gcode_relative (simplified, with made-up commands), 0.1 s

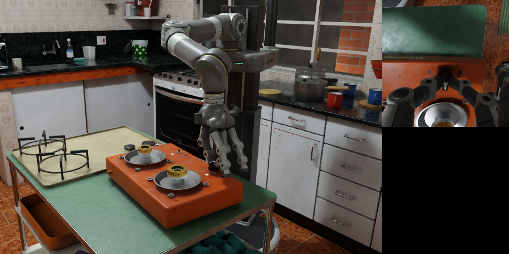R 724 236 118, 4 7 -100, 47 88 8, 5, tips 0 -15 175, 30 100 175, 0 13 177, -30 95 176. Base. Camera 1651 640 545, -84 -44 -31, -47 88 1

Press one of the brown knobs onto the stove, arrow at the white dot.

G91 G1 X0.6 Y0.1 Z0.2 A0.0 B0.0 C0.0 S0.0
